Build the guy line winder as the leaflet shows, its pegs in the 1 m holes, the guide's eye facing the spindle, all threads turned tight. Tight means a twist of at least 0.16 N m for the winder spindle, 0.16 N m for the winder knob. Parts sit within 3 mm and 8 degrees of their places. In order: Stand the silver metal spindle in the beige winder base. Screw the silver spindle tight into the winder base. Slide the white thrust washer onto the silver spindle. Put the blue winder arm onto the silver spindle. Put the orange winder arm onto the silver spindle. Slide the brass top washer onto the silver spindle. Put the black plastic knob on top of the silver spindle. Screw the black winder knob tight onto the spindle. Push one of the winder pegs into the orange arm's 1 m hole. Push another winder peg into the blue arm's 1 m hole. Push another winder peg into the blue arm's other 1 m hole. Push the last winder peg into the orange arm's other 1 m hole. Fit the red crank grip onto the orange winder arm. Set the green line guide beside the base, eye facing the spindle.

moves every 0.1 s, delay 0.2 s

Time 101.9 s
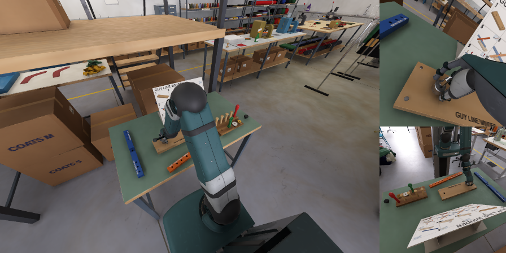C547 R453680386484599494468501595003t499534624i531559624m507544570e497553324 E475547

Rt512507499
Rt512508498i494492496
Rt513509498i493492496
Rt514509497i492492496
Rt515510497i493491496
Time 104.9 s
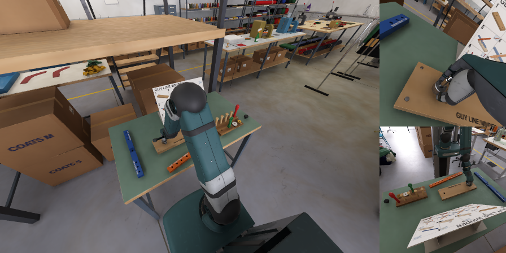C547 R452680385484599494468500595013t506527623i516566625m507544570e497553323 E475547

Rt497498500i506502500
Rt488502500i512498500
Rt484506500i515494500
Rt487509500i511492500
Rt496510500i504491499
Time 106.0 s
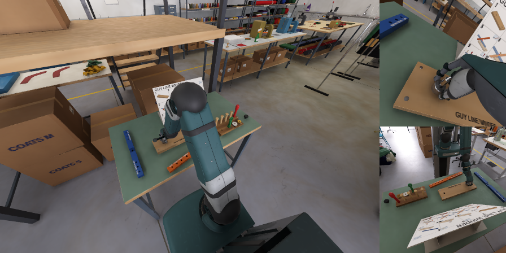C547 R453680386484599494468501595004t500533625i529560625m507544570e497553324 E475547

Rt514507498i492492496
Rt516508498i493492496
Rt517509498i493492497
Rt518510498i494491497
Rt518510498i495490497
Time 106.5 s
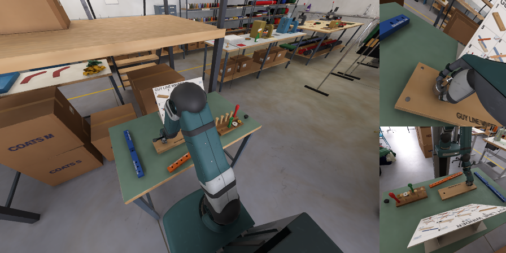C547 R452680385484599494468500595008t501531623i522563625m507544570e497553323 E475547

Rt514509498i497490496
Rt513502500i499496498
Rt511495501i499504500
Rt510494501i500506500
hold
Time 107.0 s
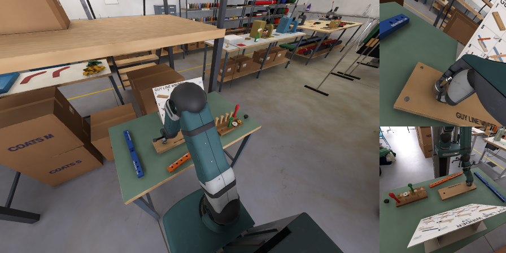C547 R452680385484599494468501595014t509526624i516567625m507544570e497553324 E475547

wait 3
Rm500500501
Rm499499503
Ri499500501m499499504
Rt500498501i499502501
Rt500498500
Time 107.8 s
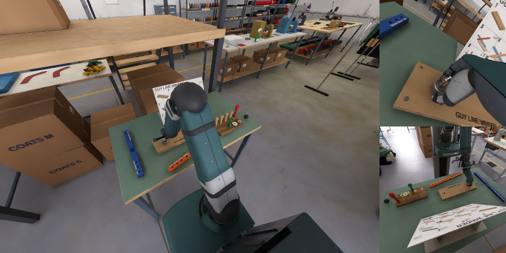C547 R453680386484599494468501595020t515522624i516572625m506544572e497553324 E475547

R500501500i500501500
hold
hold
R500500500
R500501500
hold
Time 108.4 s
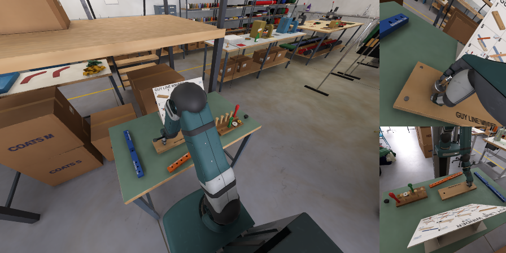C547 R453680386484599494468501595023t515520624i515574626m506543574e497553324 E475547

hold
R500500500
R500501500
hold
hold
R500500500
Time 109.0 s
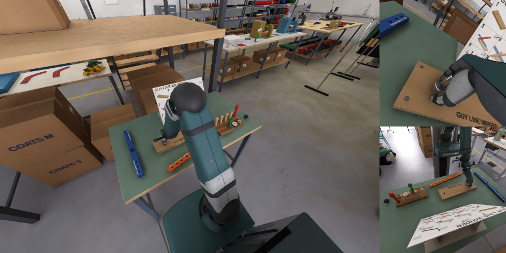C547 R452681386484599494468501595023t515520624i515574626m506543574e497553324 E475547

R500501500
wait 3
R500499500
R500498500
R500498500
R500498500
R500498500
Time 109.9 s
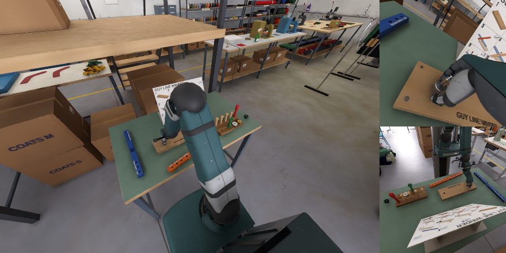C547 R452680386484599494468501595023t515520624i515574626m506543574e497553324 E475547

hold
hold
hold
Rt500505500i500494500
hold
Ri500494500
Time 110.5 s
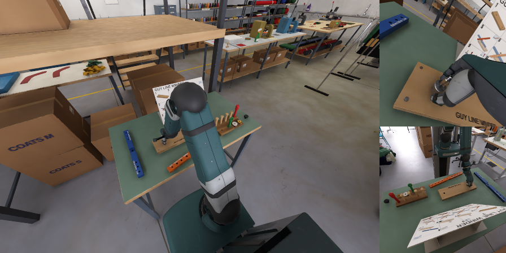C547 R452680386484599494468501595022t515521624i515573626m506543574e497553324 E475547

Rt500503500i500494499
Rt500499500i500494500
Ri500499500
Rt501504499i501495499m500500499
Rt501510498i501491497m500500497
Rt501512498i501488497
Ri501489497m500500497
Rt501511498i502489497m500500497
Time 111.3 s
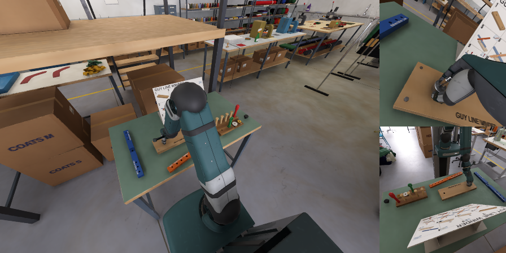C547 R452680386484599494468501595014t515526624i515565625m506543572e497553324 E475547

Rm500500497
Rm500500497
Rm500500497
hold
Rm500500497
hold
Rm500500497
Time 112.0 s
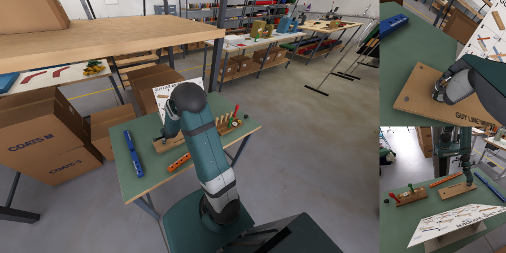C547 R452680386484599494468501595014t515526624i516566625m506544566e497553324 E475547

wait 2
Rt501506498i501494498m500500502
Rt500496500i500504500m500500503
Rt498495500i502505500m500500504
Rt492497500i507502500m500500503
Rt486502500i513497500m500500503
Rt484507500i515493500
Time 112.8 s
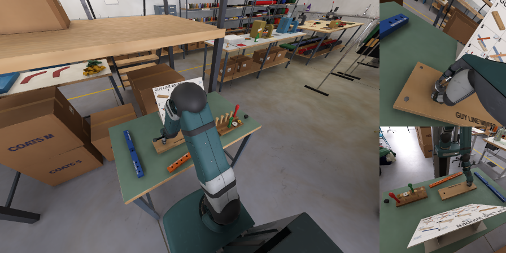C547 R452680386484599494468501595019t515522624i517569625m506543567e497553324 E475547

Rt489509500i510492500m500500502
Rt498510500i502491499
Rt507512500i495488498
Rt510513499i492487497m500500501
Rt512508500i494491498
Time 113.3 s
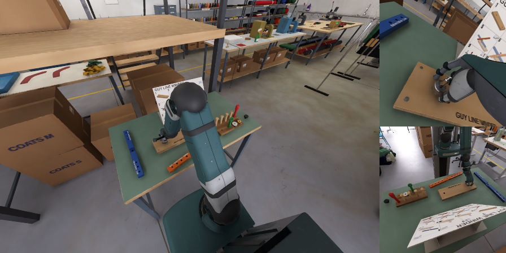C547 R452680386484599494468501595005t499531624i532559625m506543570e497553324 E475547

R500500500t511508499i494492497m500500501
Rt512508499i493492496
Rt513508498
Rt515508498i492492496
Rt517508497i492492496
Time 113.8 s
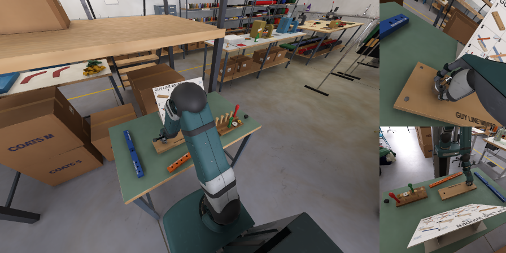C547 R452680386484599494468501595005t500532624i527560625m506543571e497553324 E475547

Rt518509497i492491496
Rt516511497i493490496m500500501
Rt513512497
Rt507498500i495502500
Rt503495500i497505500
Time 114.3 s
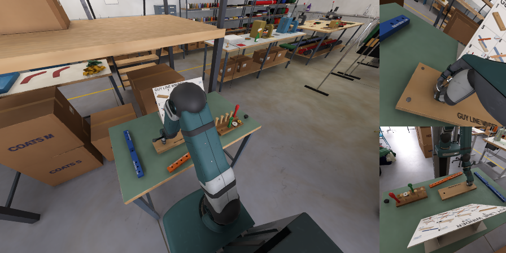C547 R451680385483598494468500595012t514527624i517564625m506544571e496553323 E475547

Rt500494500i498506500
Rt495496500i505503500
R504500502t488500500i512499500
Rt483506500i517494500
R503500502t484509500i514492500
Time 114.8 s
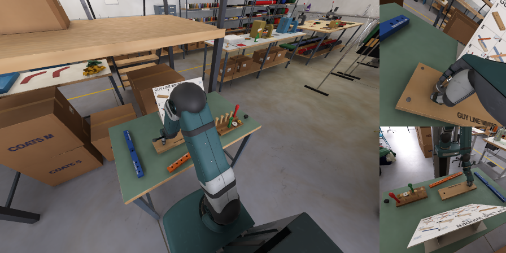C547 R452680385483598494468501595020t512522624i520570626m506544572e497553323 E475547

Rt493510500i506491499
Rt503511500i497489498
Rt510513499i493487497
Rt512509500i493490498
hold
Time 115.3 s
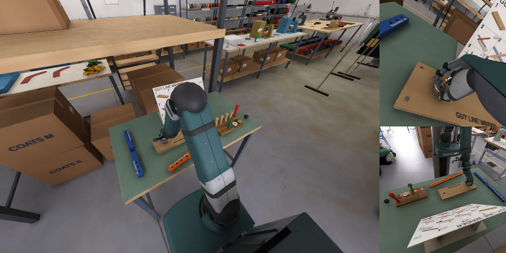C547 R452680386484599494468501595003t500532624i531558625m506543572e497553324 E475547

Rt511507499i493492497
Rt513508498i493492496
Rt514508498i492492496
Rt516508498i492492496
Rt517509498i492491496
Rt518510497i493490496
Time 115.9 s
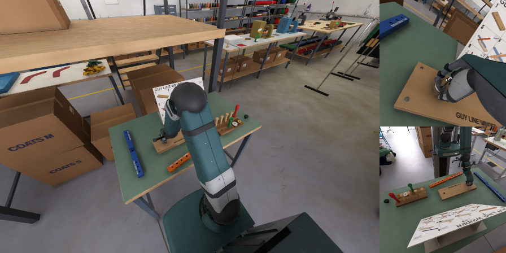C547 R452680386484599494468500595006t501531623i525561626m506543572e497553324 E475547

Rt516512497
Rt509499500i496502500
Rt507497500i497504500
Rt502495500i497506500
Rt498496500i501503500
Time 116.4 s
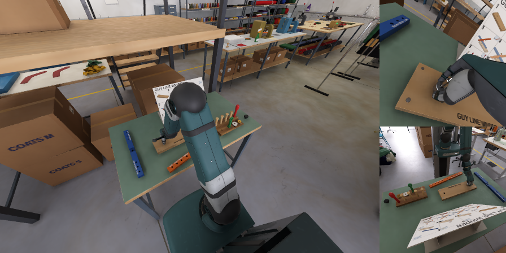C547 R452680385484598494468500595014t516526624i517566626m506544572e497553324 E475547

Rt490499500i508501500
Rt484504500i515496500
Rt483508500i516492500
Rt490509500i510492500
Rt499511500i501490499
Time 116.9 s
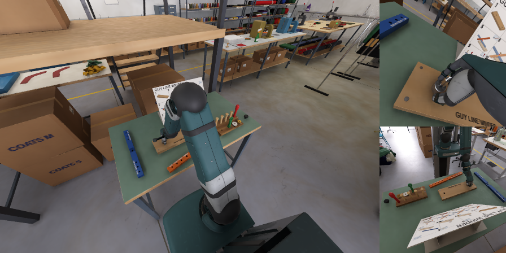C547 R452680386484599494468501595017t505524625i527568626m506544572e497553324 E475547

Rt508513499i494488497
Rt510513499i492487496
Rt511508499i493491497
Rt512507499
Ri493491496
